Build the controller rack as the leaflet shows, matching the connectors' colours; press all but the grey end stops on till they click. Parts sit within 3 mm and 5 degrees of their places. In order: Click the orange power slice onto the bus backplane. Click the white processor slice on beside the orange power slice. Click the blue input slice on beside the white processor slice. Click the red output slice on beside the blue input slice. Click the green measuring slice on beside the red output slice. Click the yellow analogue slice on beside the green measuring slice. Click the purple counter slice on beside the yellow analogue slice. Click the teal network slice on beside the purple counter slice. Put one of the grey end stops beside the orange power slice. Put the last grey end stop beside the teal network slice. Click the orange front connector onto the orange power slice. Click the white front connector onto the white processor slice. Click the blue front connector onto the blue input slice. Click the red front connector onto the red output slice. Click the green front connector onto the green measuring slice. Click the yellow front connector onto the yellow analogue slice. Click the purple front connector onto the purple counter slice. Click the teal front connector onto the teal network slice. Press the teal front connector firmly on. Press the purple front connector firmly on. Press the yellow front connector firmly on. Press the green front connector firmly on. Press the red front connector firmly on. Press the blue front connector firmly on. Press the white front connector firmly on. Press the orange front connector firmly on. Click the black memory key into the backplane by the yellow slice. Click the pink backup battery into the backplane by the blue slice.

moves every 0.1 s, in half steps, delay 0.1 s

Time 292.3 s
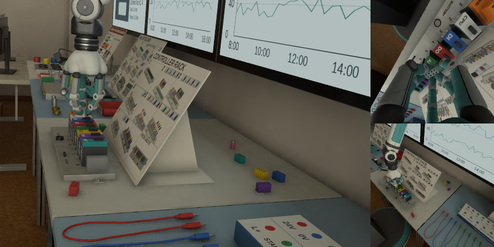C514 R441565531500600500600500500010t500483646i521493646m507509645r494509645l479493646e479408530

R489496552502568498500
R489496552504566500500
R489496552504566500500
R489498552504568500500t500521486i471506482m491480485r511479484l528506482
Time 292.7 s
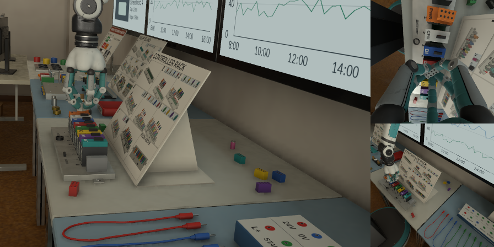C514 R439564543501600500587499451010t500483646i521493646m507509645r494509645l479493646e476408551

R489500550504566500500
R491504548504562500500
R491508542504554500500
R492512532502544502500
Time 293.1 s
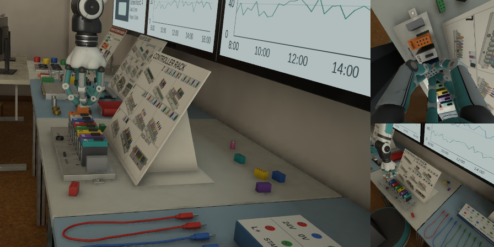C514 R437565554502600502554501416010t500483646i521493646m507509645r494509645l479493646e468407569

R496514520502532502500
R498516512502520500500i471506481m492480486r510479484
R496510504502510500500
R498502500
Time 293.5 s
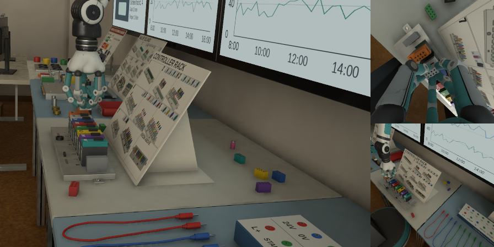C514 R436569559501600502535502406010t500483646i521493646m507509645r494509645l479493646e464410576

hold
hold
Rr509480485l528505482
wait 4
R498498494m493481487
hold
